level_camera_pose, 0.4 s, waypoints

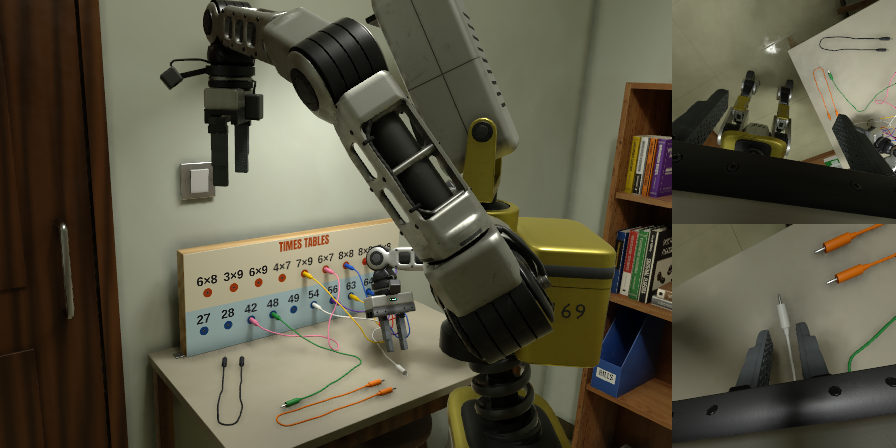R 161 614 1256, 19 88 -43, -92 0 -40, 26. L -151 145 864, 0 100 0, 9 0 100, 110. Base. Camera 668, 1 25 97, 100 -3 0
R540653564519588457408500460026 L462536466500600500509500600110 B500500500

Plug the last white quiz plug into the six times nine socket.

R543663559519588457408500461026
